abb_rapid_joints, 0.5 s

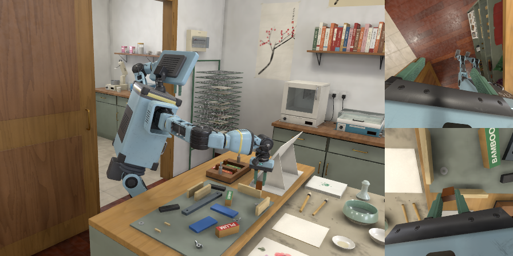R joints 98 79 -81 71 89 -87 124, 434 -646 108, 0 0 -100, -74 67 0, 29. L joints 29 124 20 117 134 -97 33, 305 373 402, 0 0 -100, 0 -100 0, 110. Torso joints 462. Base. Camera -364 -1817 742, 33 91 -26, 94 -33 4
T_ROB_R: MoveAbsJ [97.6,78.9,-81.4,71.0,88.8,-86.7,124.1], vmax, fine, tool0;
T_ROB_R: g_MoveTo 29.0;
T_ROB_L: MoveAbsJ [28.5,124.3,20.0,116.8,134.1,-97.4,33.4], vmax, fine, tool0;
T_ROB_L: g_MoveTo 110.0;
Set_torso [462.3];
Set_base [0.0,0.0,0.0];

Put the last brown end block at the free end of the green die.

T_ROB_R: MoveAbsJ [99.9,82.9,-76.8,94.4,89.0,-94.2,131.3], vmax, fine, tool0;
T_ROB_R: g_MoveTo 22.1;
T_ROB_L: MoveAbsJ [28.5,124.3,20.0,116.8,134.1,-97.4,33.3], vmax, fine, tool0;
Set_base [-0.1,0.0,0.0];
